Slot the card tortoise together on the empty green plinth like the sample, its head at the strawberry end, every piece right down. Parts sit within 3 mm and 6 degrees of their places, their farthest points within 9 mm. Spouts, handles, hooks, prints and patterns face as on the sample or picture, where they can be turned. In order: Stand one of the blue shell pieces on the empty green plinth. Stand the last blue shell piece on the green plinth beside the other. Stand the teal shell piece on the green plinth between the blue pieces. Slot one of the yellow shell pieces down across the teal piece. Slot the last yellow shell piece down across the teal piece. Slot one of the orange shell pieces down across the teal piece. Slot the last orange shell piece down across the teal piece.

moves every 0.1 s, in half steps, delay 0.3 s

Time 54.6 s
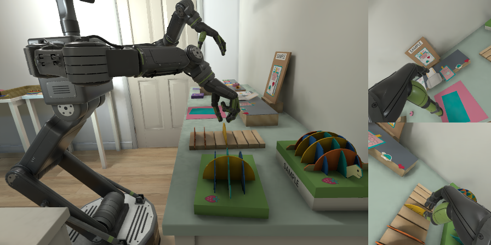C519 R530557418499600500600501494010t515534625i523560625m506559625r490540566l478539560e448504369 L528507503500600500400500506096t515512623i521394624m504394625r487393622l472396602e470498561

R498520501
R498514501
hold
R498500501
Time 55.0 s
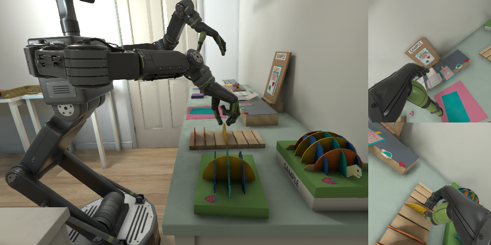C519 R530561418499600500600501494010t515534625i523560625m506559625r490540566l478539560e448506369 L528507503500600500400500506096t515512623i521394624m504394625r487393622l472396602e470498561

hold
hold
Rt500506500i500495500m500495500
R498496501
Rt500506500i500494500m500495500
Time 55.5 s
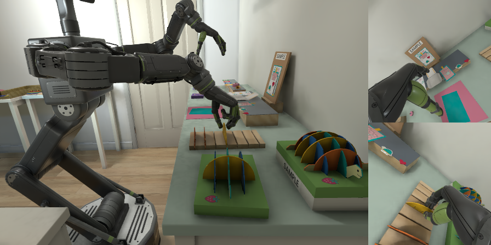C519 R530563418499600500600501494010t515534625i523560625m506559625r490540566l478539560e448507369 L528507503500600500400500506096t515512623i521394624m504394625r487393622l472396602e470498561

Rt500505500i500494500m500494500
Rt500505498i500498499m500498499
Rt501511496i499496498m500496498r500500498l501501498
R498496501t502518493i498494497m499494496r500500497
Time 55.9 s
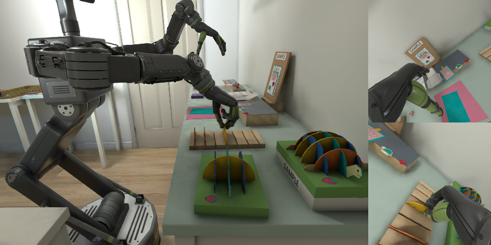C519 R530563418499600500600501494000t515539625i524554626m506554626r490540566l478539560e448507369 L528507503500600500400500506096t515512623i521394624m504394625r487393622l472396602e470498561

R498488501i498493497l501501497
R498476501i498492497m499492496r500500497l501500497
R497458499500504500500r500500497
R496444497500510500500l500500498
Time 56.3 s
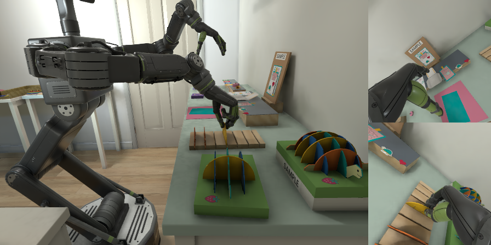C519 R530562418499600500600501494000t515542624i523554626m506554626r490540563l479540557e448506369 L528507503500600500400500506096t515512623i521394624m504394625r487393622l472396602e470498561

R497442493499522498500r500500497l500500498
R496444486499532498500
R495452480499536498500r500501497l500501498
R494460474499536498500
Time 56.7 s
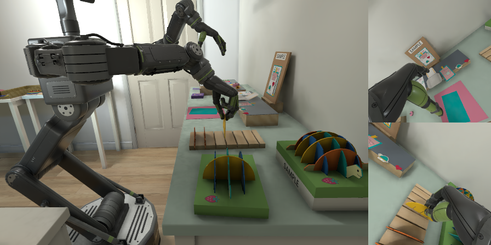C519 R530552416500600500599500486000t515542624i523554625m506554625r491540560l479540555e448502369 L528507503500600500400500506096t515512623i521394624m504394625r487393622l472396602e470498561

R494466469499536498500
R492472464497536499500t501515494r499501499l500501498
R493476461497536499500
R492482460499536498500
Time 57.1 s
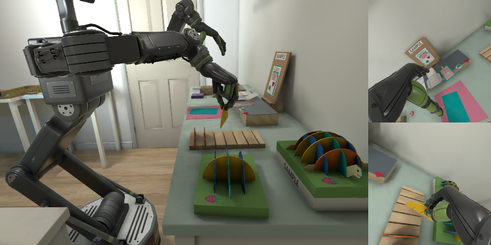C519 R529543411501600499592499460000t515542624i523554625m506554625r491541558l479541553e449498370 L528507503500600500400500506096t515512623i521394624m504394625r487393622l472396602e470498561

R491486458499536498500r500501499
R490490456497538499500
R491494458498538501500
R491496458500536500500
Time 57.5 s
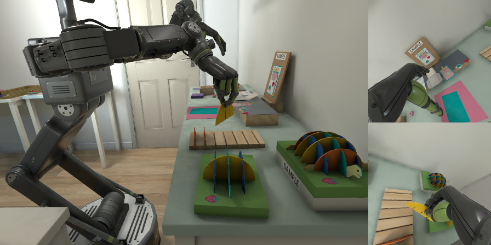C519 R527540402502600498577497437000t515542624i523554625m506554625r490542557l478541551e448496369 L528507503500600500400500506096t515512623i521394624m504394625r487393622l472396602e470498561

R492498455499536498500
R492498455497536499500
R491498458497536499500
R491498458497536499500
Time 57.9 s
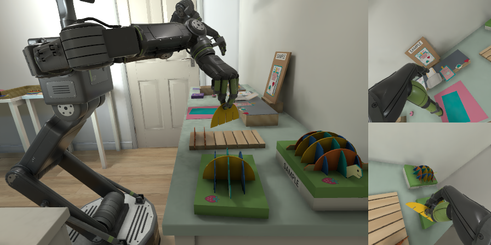C519 R526539392502600497557497418000t515542624i523554625m506554625r490542556l478541551e449496370 L528507503500600500400500506096t515512623i521394624m504394625r487393622l472396602e470498561

R491498458498536501500
R491498458498536501500
R491498458497536499500
R493498457497536499500
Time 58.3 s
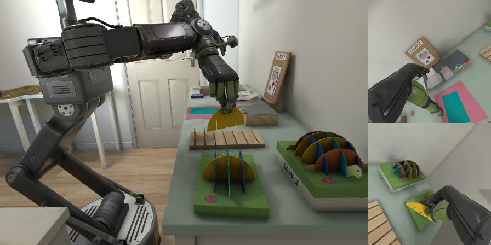C519 R525539383501600495533495406000t515542624i523554625m506554625r490542556l478541551e449496371 L528507503500600500400500506096t515512623i521394624m504394625r487393622l472396602e470498561

R492498455498536501500
R492500455498536501500
R490502451497532499500
R489504450497526499500
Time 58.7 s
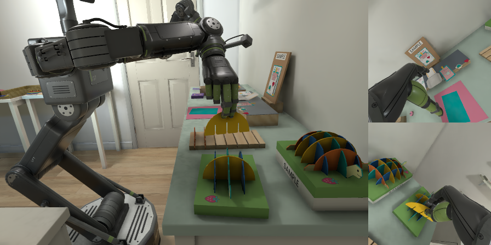C519 R523539373499600494506494400000t515542624i523554625m506554625r490542556l478541551e451496373 L528507503500600500400500506096t515512623i521394624m504394625r487393622l472396602e470498561

R491504458498516501500
R494506474500508500500
hold
R497500499
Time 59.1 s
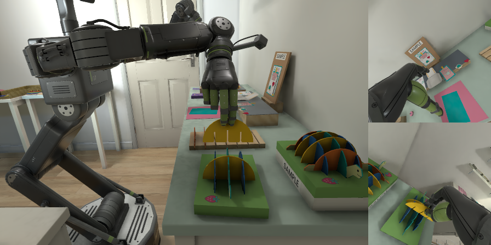C519 R522541363497600493487493401000t515542624i523554625m506554625r490542556l478541551e452497373 L528507503500600500400500506096t515512623i521394624m504394625r487393622l472396602e470498561

hold
hold
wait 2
R497496504
hold
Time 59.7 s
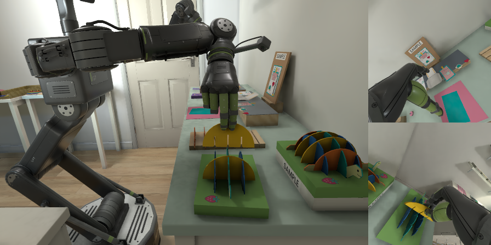C519 R521542361498600493485493401000t515542624i523554625m506554625r490542556l478541551e451497373 L528507503500600500400500506096t515512623i521394624m504394625r487393622l472396602e470498561

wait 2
R497506504500498500500
R497514504502496499500
R497522504
R496528502499498498500
R498530501
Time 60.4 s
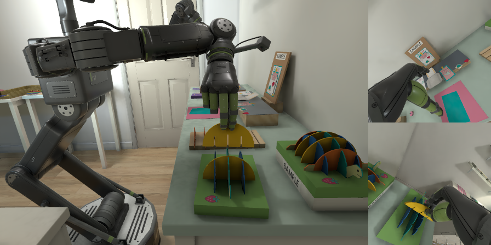C519 R521543362498600493487493401000t515542624i523554625m506554625r490542556l478541551e451498372 L528507503500600500400500506096t515512623i521394624m504394625r487393622l472396602e470498561

R498528501
R498526501
R498526501
R498524501
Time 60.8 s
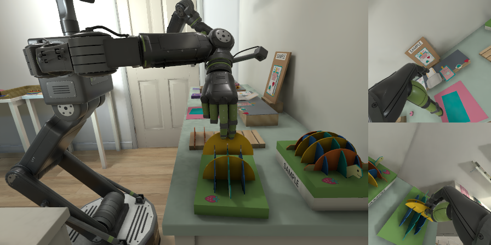C519 R521549362499600493488493401000t515542624i523554625m506554625r490542556l478541551e451501372 L528507503500600500400500506096t515512623i521394624m504394625r487393622l472396602e470498561

R496518502
R497508504
R498504501
R498504501t501513495i499491496r500501499
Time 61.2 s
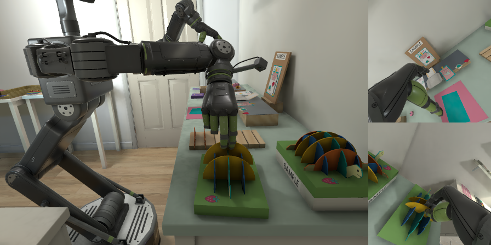C519 R521555361499600493488493401000t515542624i523554625m506554625r490542556l478541551e451503372 L528507503500600500400500506096t515512623i521394624m504394625r487393622l472396602e470498561

hold
Rt501510496i499493497m500494496r500501500
R498500501t500504499i499498499m500498499r500499500
R498496501t500499500i499501500m500501500
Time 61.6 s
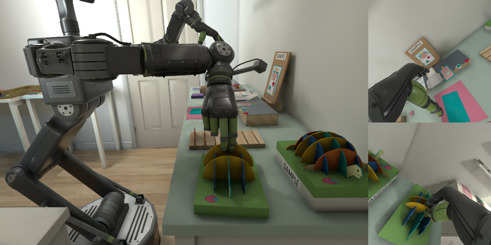C519 R521555362499600493488493401000t515542624i524554625m506554625r490543556l478541551e451503372 L528507503500600500400500506096t515512623i521394624m504394625r487393622l472396602e470498561

R498494501t500497500i500503500m500503500
R496492502t500495500i500505500m500505500
R496486502502500499500t500494500i500506500m500506500r500498503l500499501
R498480501504502500500i500503500m500503500r500499506l500498505
R499476503508502498500r500499505
